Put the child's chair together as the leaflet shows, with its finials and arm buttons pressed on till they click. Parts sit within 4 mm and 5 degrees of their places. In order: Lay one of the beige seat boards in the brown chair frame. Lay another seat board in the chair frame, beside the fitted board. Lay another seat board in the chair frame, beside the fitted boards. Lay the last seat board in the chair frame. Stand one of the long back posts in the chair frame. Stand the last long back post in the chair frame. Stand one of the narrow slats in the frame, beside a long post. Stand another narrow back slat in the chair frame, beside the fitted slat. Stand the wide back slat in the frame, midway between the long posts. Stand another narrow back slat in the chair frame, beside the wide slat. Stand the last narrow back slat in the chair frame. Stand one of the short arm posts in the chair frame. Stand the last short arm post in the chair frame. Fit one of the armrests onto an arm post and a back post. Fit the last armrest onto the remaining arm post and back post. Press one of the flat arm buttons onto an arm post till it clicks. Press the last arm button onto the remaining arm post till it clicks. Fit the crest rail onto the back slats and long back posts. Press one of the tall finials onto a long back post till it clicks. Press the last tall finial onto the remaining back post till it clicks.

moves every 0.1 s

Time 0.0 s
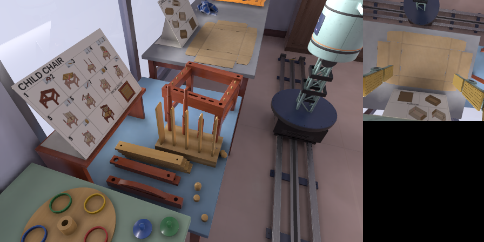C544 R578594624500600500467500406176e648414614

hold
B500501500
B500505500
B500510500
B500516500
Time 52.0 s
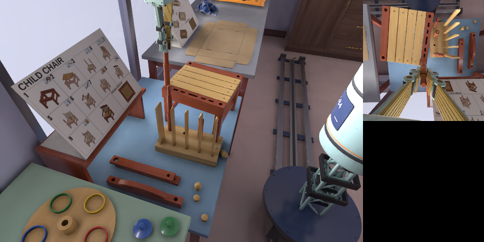C544 R484602462500600500453500412018e562432434

R500508500
R500508500
R500505500
hold
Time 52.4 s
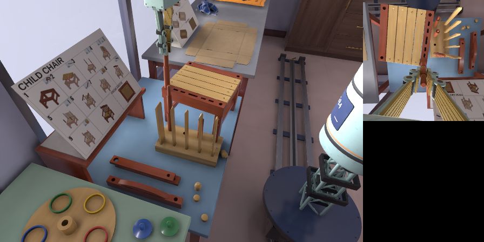C544 R484605462500600500453500412018e560434435

hold
R500500500500500500514
hold
hold
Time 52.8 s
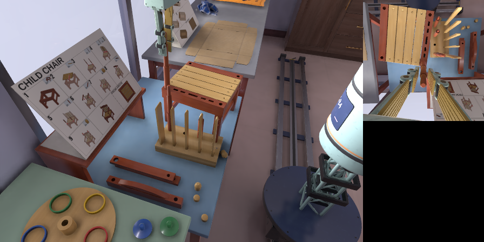C544 R484605462500600500453500412033e560434435

hold
hold
hold
R500493500
R500484500
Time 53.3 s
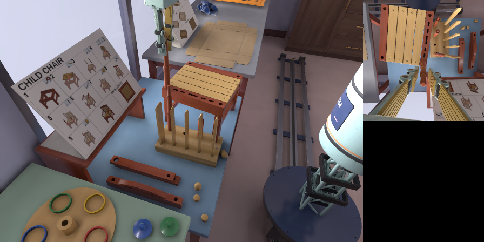C544 R484604462500600500453500412033e561433434

R501471500
R500464500
R500460500
R500459499
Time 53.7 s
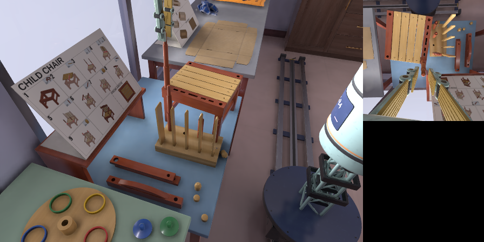C544 R484589462499600501453500412033e568426432

R503462491
R505469481500500499503
R507490469
R508513462500499499504
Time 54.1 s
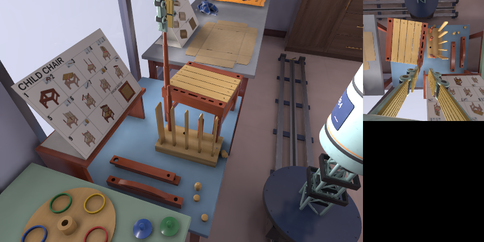C544 R487578452499600501453500412036e575419426

R506533467
R503543476499500499500
R500549484
R498550487
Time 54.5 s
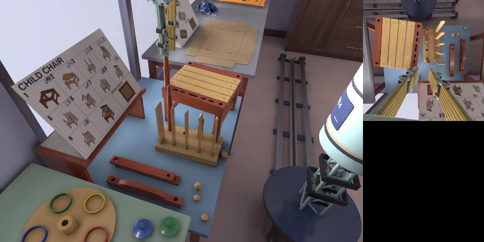C544 R488597442501600501454501411037e567425422

R499548486
R500545486
R500538488
R501529492
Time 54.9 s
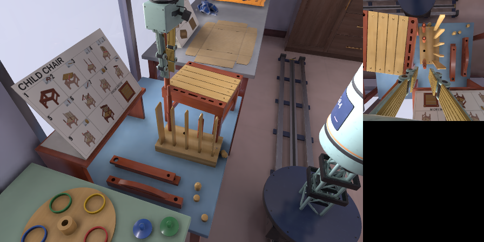C544 R487615437501600500454501411037e556435421

R501521496
R500515498
R500507499
hold
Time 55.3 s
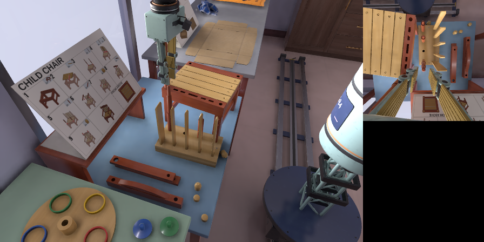C544 R488620436500600500454500411037e552438421

hold
R500507500500500500497
R500516500
R499526500
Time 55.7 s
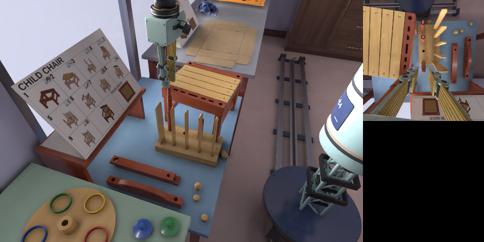C544 R488625436501600500454500411034e551440422

R500531500
R500535500
R500535500500500501500
R500531499
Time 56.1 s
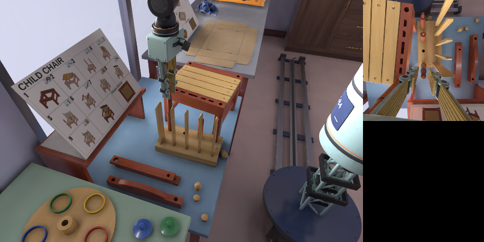C544 R488640436501600500454500411034e543450424

R500527500
R500520500
R500514500
R501506500
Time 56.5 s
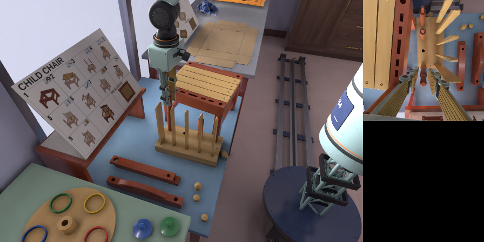C544 R488648436500600500454500411034e538457425

hold
R500500500
R499500500500500500475
hold
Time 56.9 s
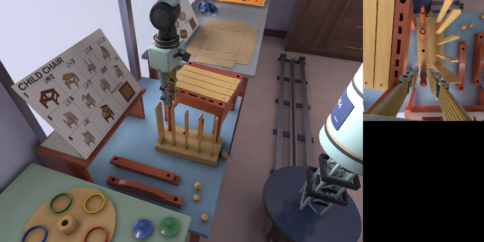C544 R488648436500600500454500411034e538457425

hold
hold
hold
hold
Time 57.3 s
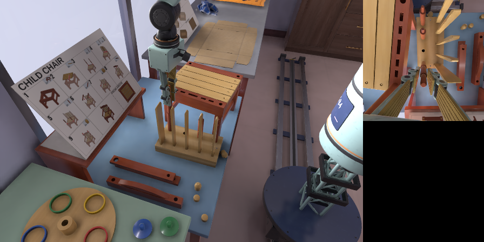C544 R488648436500600500454500411020e538457425

hold
hold
hold
hold
R500492500
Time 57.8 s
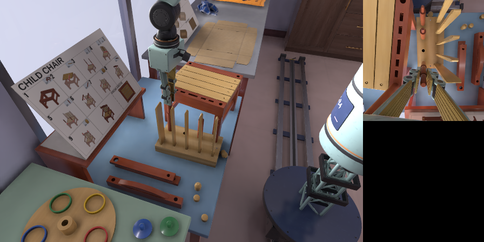C544 R488648436500600500454500411018e538457425

R500484500
R501477499
R503475499
R512469497500501499500
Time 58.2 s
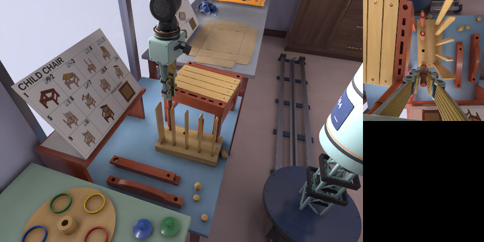C544 R488639436500600500454500411018e543451424

R521463494500503500500
R529460492500504500500
R532459492499504498500
R533459492499505497500
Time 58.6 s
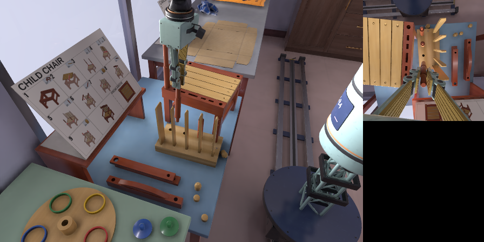C544 R499622433498600501449499414018e556434420

R533460492499507497500
R533459492499508498500
R534459493499509498500
R536461495499510497500
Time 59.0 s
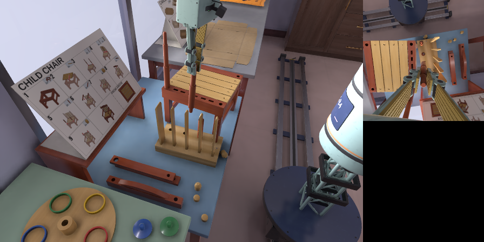C544 R514605429498600500440499420018e574418417

R538463497499512497500
R541469501499513498500
R544478505500512498500
R541491508500510497500
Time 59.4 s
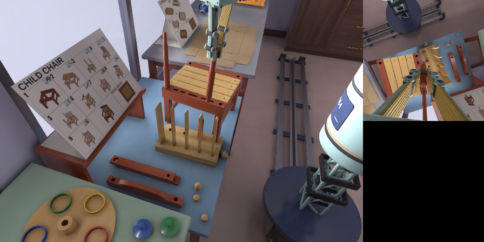C544 R529592429498600500428498431018e592406415

R534502508500507497500
R522509506500505497500
R513511503500503498500
R504508501
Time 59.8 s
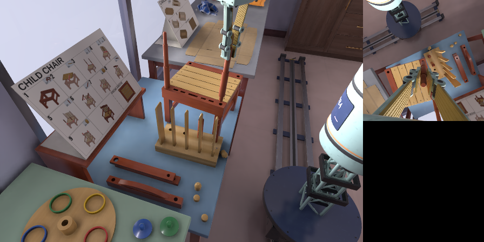C544 R542594432499600499421499439018e595405417

R501503500500501499500
hold
hold
R499503500
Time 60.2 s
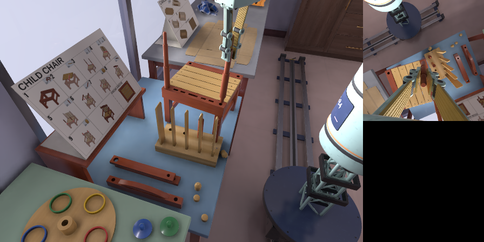C544 R542595432500600500420500440018e594405417

R498507500501500500500
R498509500
R500510499
R501510500
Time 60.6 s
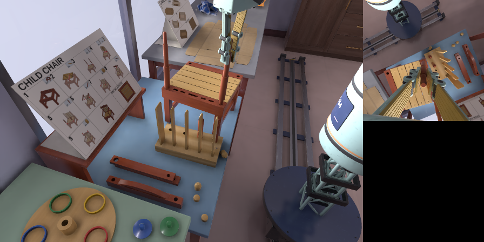C544 R542598432501600500420501440018e590407418

R500510500
R500509500
R500509500
R500509500
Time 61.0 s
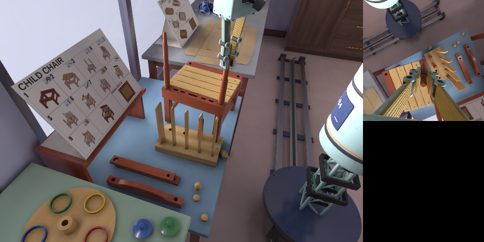C544 R542602432500600500420501440018e587410419

R500508500
R500505500
hold
hold
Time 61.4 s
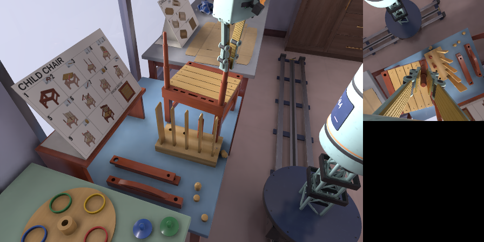C544 R542605432500600500420501440018e585411419

R500500500500500500514
hold
hold
hold
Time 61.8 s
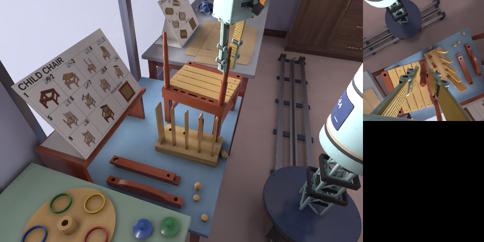C544 R542605432500600500420501440033e585411419

hold
hold
hold
hold
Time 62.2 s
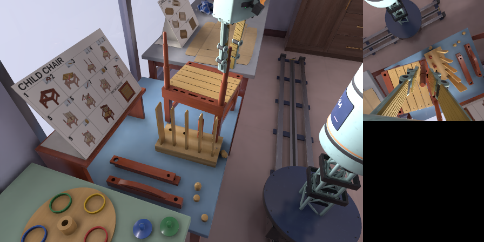C544 R542605432500600500420501440033e585411419

hold
R500493500
R500484500
R501472500
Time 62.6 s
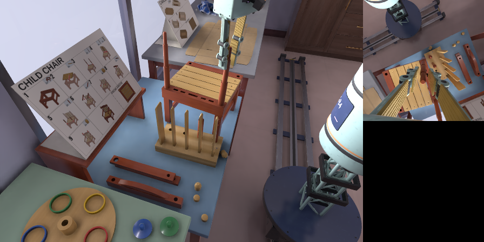C544 R542602432500600500420501440033e588409419

R500464500
R500459500
R498459500
R490465498500503502500
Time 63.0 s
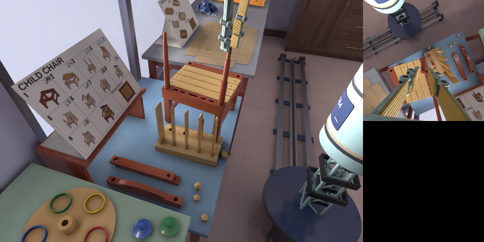C544 R541583432499600501420500440033e603401414

R482473494500508504500
R476490482500513505500
R474508471499516504500
R480525467499517502500
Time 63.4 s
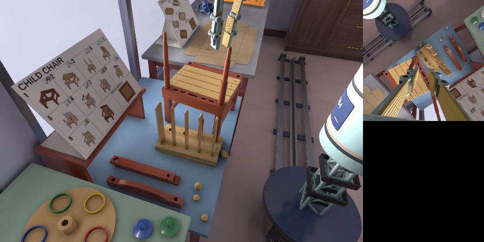C544 R531581423494600502410495457033e605399409

R489534470498517500500
R496539475497517500500
R500541479497517499500
R503541481497517499500
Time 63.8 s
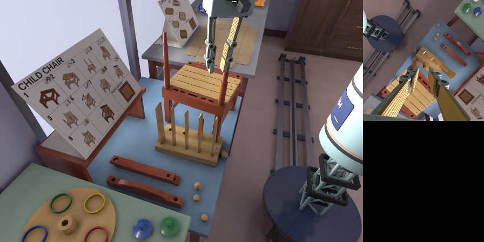C544 R530598413497600501402497482033e589407406

R502541482497518498500
R503539482498518498500
R502539482498518498500
R503538481499517499500
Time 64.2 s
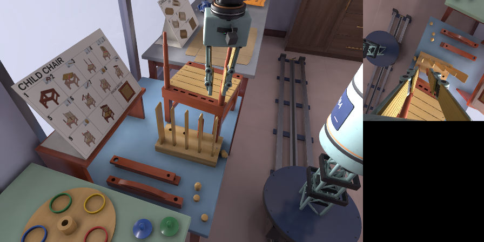C544 R531615405500600500400500509033e572418403

R503537483499516499500
R503532487499514499500
R503525492500512499500
R503518495500508500500
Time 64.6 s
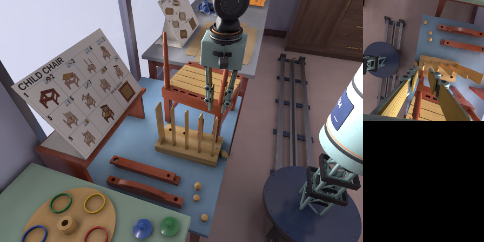C544 R532628400503600500404503529033e560428399

R503513497499505500500
R502506499499503500500
hold
R500500500
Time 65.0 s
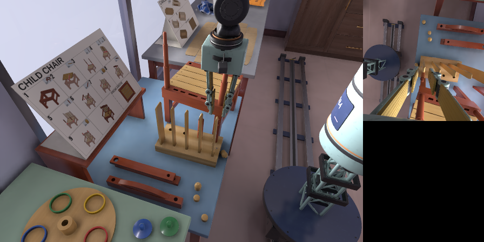C544 R533630399503600499405503532033e557431399

hold
hold
hold
R500505500500500500493
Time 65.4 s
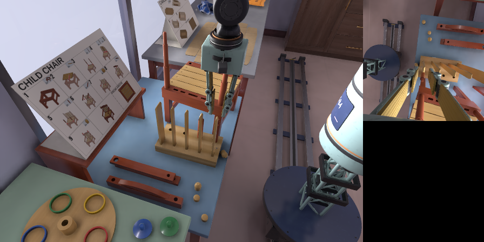C544 R532630399502600499405503532033e557431400

R500511500500500500491
R500520500
R500526499
R500528499
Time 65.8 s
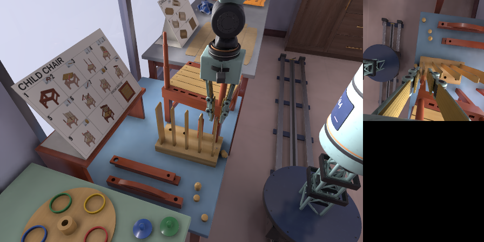C544 R532640399503600499405503532024e551437400

R501525500
R501518500
R500512500
R500505500
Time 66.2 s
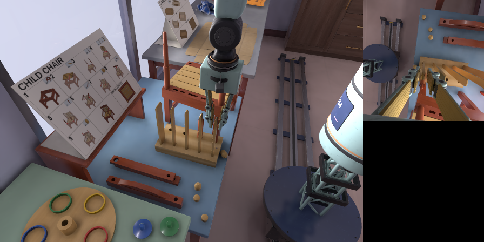C544 R533647399503600499405503532024e544445400

R500501500500500501500
hold
R500500500500500501476
hold
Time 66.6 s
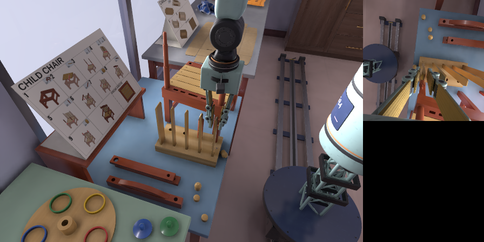C544 R533647399502600499405502532024e544445400

R500500500500500500500
R500500500
hold
hold
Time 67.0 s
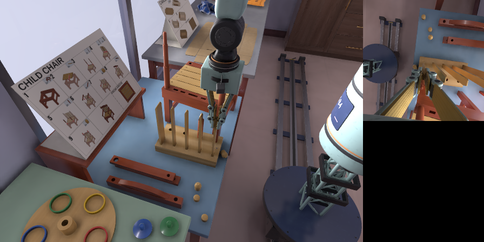C544 R533647399502600499405502532008e544445400

hold
hold
R500492500
R500483500
R500477500500499500500
